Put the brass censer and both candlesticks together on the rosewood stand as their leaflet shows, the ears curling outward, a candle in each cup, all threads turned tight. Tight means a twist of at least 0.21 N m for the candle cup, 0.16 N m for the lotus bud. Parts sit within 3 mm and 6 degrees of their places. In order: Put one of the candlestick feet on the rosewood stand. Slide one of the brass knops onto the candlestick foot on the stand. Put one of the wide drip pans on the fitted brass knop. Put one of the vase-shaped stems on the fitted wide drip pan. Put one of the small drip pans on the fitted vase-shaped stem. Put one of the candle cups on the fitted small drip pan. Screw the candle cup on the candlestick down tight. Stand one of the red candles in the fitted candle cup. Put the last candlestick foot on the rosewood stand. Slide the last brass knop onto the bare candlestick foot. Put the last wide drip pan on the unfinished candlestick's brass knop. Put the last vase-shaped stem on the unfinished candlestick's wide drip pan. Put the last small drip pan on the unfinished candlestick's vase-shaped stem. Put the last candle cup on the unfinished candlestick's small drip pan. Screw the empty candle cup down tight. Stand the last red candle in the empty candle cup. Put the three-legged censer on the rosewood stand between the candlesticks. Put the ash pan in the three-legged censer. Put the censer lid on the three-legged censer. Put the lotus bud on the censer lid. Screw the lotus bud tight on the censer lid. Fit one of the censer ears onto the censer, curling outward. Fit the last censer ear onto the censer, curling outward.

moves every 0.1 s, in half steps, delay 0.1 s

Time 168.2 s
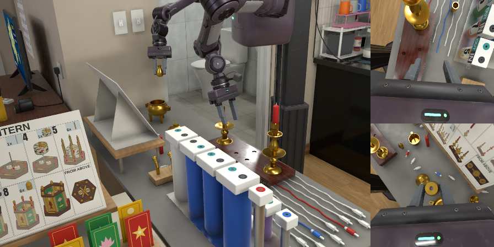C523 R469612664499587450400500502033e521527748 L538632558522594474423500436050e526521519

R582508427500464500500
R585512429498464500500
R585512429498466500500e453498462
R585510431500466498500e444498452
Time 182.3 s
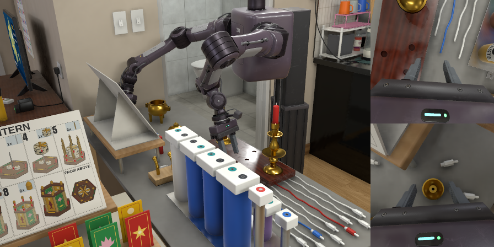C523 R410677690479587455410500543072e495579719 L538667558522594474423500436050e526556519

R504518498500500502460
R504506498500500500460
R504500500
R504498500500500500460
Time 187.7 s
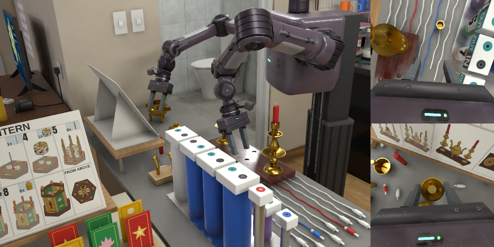C523 R460646639471586459418500558052e546564698 L543647527522594474423500436050e545537489

R521490488500488500500
R542482477500476500500
R564476469500462500500
R581472459500448500500
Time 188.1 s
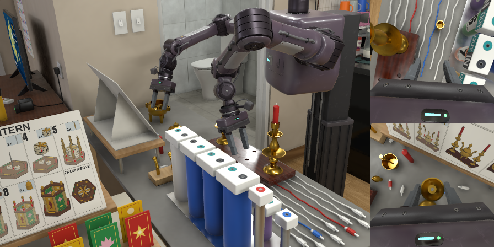C523 R465644636476586456412500547052e547564699 L543647527522594474423500436050e545537489

R589468455500442500500
R593468454500442500500
R595468454500440498500
R595468456500440498500
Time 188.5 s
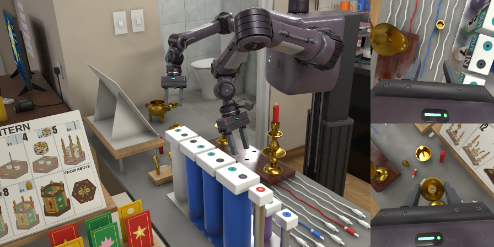C523 R485638627496586450400499506052e550562701 L543647527522594474423500436050e545537489

R595466456500440500500
R595468456500440500500
R595468456500438500500e472478480
R595468458502440498500
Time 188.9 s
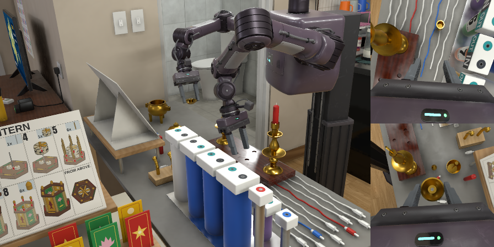C523 R505631618519587453408499461052e548560700 L543647527522594474423500436050e545537489

R589468461502442498500
R583470463500446500500e468468471
R568478470500456500500e472460470
R551488480500468498500e478466478
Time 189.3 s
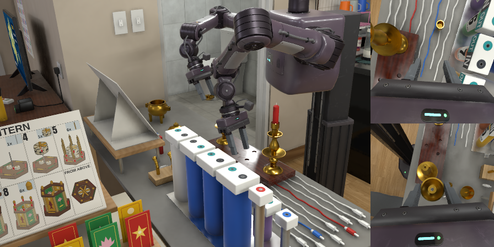C523 R523625610536587466432499427052e542554695 L543647527522594474423500436050e545537489

R531504487500482498500
R516518495500490500500
R506514498
hold
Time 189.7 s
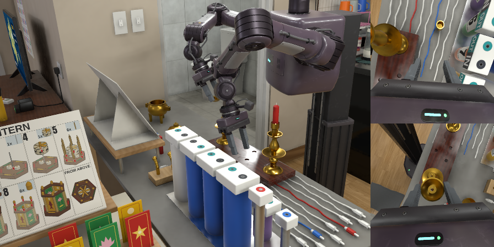C523 R529627608541587471442500418052e539550692 L543647527522594474423500436050e545537489

hold
R504498500
hold
R506500498
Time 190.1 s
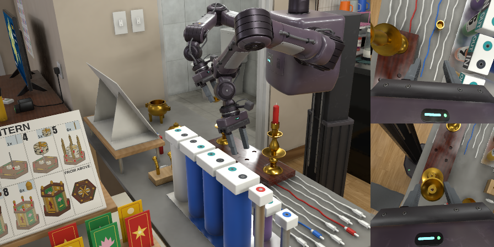C523 R529627608541587471442500419052e539550692 L543647527522594474423500436050e545537489

R509502493
R521502484
R530502479
R534502477
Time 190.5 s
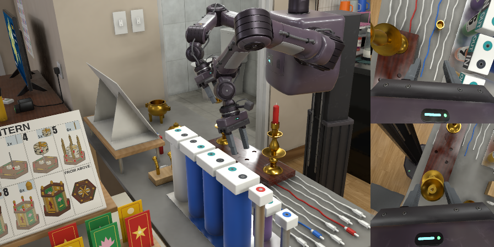C523 R532628606541587471442500419052e538551691 L543647527522594474423500436050e545537489

R532502477
R523502484
R513504491
R506506496
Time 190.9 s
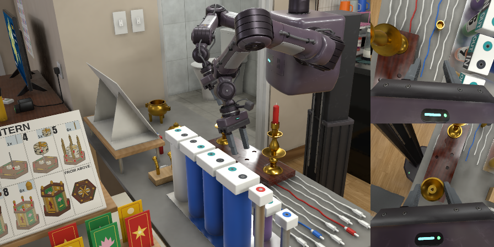C523 R537629602541587471442500419052e537551691 L543647527522594474423500436050e545537489

R504508498
R502510500
R502510500
hold
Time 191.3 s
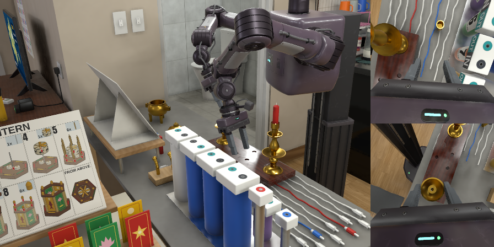C523 R538631602541587471442500419052e537552690 L543647527522594474423500436050e545537489

hold
hold
R502514500
R502528500
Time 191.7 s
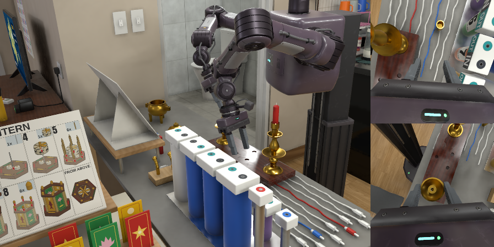C523 R538632602541587471442500419052e536553690 L543647527522594474423500436050e545537489

R502526500
R502518500500500500516
R504510500
hold
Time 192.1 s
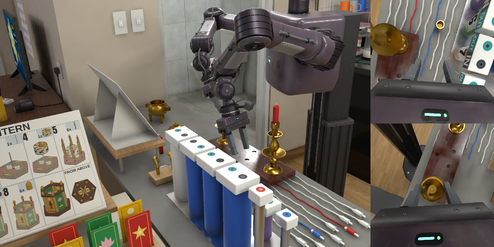C523 R538637602541586471442500419052e535555690 L543647527522594474423500436050e545537489

hold
hold
hold
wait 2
R502476498 L511506485504492504500
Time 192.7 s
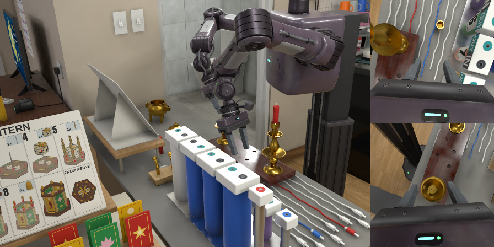C523 R538637602541586471442500419068e535555689 L543647527522594474423500436050e545537489

R500452498 L520516470509484507500
R496438496500504502500e511476507 L530526451511476513500
R488438495500512500500e515476509 L537534439515470517500e580536397
R469458494500522500500 L541536435516466519500e609552385
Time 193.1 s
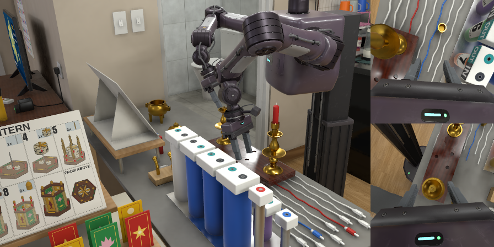C523 R537629602540587470441500419068e537552691 L546650521519596481431500428050e552539479

R449480494500534500500 L541536435514464519500e628556395
R427496496500546500500 L535534439514466519500e644562414
R411508497500556500500 L532532445511470517500e653568434
R402512498500564500500 L529534456507476513500e625562462
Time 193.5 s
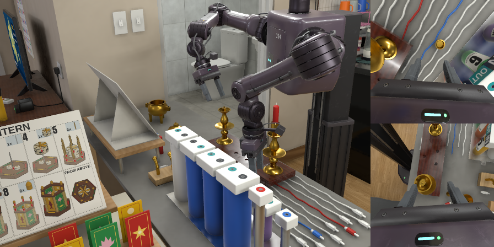C523 R526623601532587461423500437068e540551693 L554658507508600496452500412050e580552456

R397514496500568500500 L520538468503482512500e589546483
R394514499500568502500e496510498 L511538481501490508500e544530494
R392514499500568502500 L505534492e510516499
R390512499500568502500 L502520498
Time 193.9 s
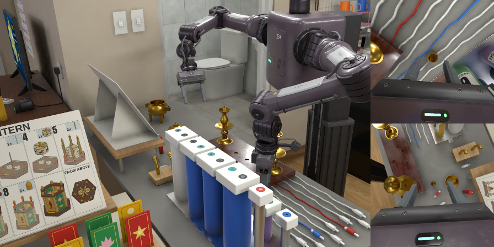C523 R503626600510587451402501482068e541554694 L559667499500600500464500407050e602562450

R392512501500568502500 L502506500
R398512502500566502500
R402512502500564502500
R422508502500552502500
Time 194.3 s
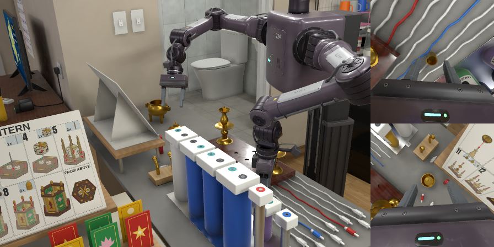C523 R479630600485587453405501532068e536555690 L559670499500600500464500407050e601563450

R446504500500536502500 L502500500500498500500
R474502500500520502500
R494500500
hold
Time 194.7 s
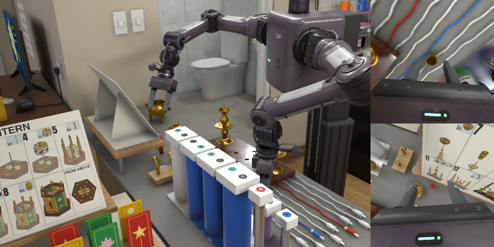C523 R466631600471587460419500558068e532557686 L559670499500600500465500406050e602563450

L502498502
hold
hold
R500500502 L500498502
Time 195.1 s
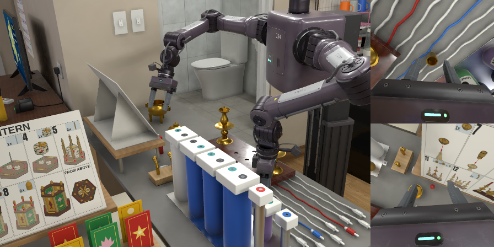C523 R466631600471587460419500558068e532557686 L559670499500600500465500406050e602563450

R500500504 L500498502
hold
hold
hold
L500516502
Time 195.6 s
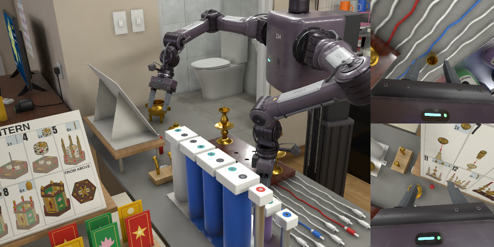C523 R466631600471587460419500558068e532557686 L559669499500600500465500406050e601563450

L500532502e482514501
L500536502e484520501
L500532500500500500460e486516501
L502520500500502500460e490510501
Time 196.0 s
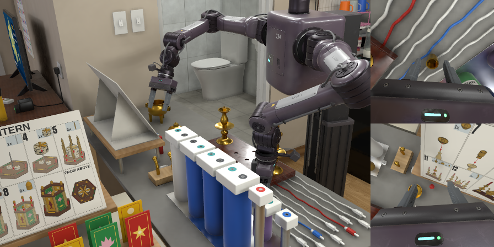C523 R466631600471587460419500558068e532557686 L558675500500600500465500406050e599566451

L502510502500500502460e496508502
hold
L500498500500500500460
L500498500500500500471
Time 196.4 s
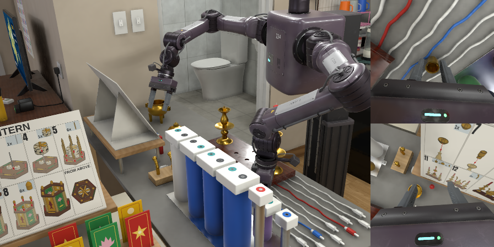C523 R466631600471587460419500558068e532557686 L558678500500600500465500406029e598568451

hold
hold
hold
hold
L502476502
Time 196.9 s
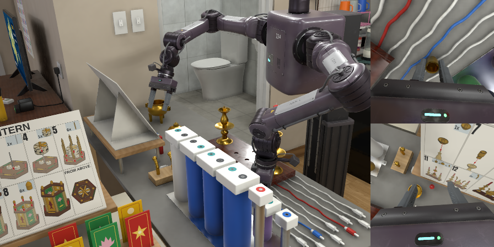C523 R466631600471587460419500558068e532557686 L558678499500600500465500406028e598568451

L500454506
L493440515500502500500
L484434529
L473438544500504500500
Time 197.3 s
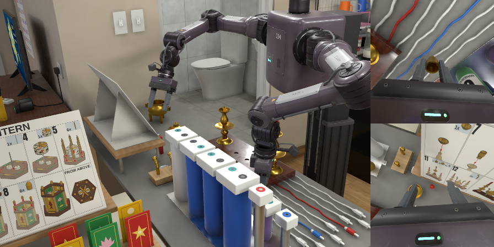C523 R466631600471587460419500558068e532557686 L557668502499600500464500407028e600566451

L464446557500506498500
L457448570500506498500
Re498502498 L452446576498506500500e387474537
L452446580500506500500e389456547
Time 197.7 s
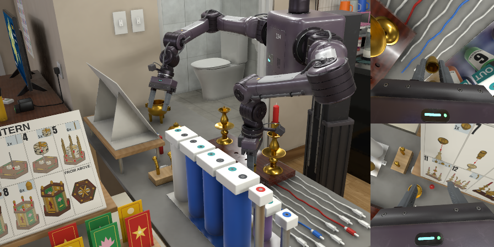C523 R466631600471587460419500558068e532557686 L548656515500600500461500408028e585563453

L452446580500506500500e395438561
L454446578500506500500e409432568
L454444578500506500500e424432572
L452444578502506502500e440440571
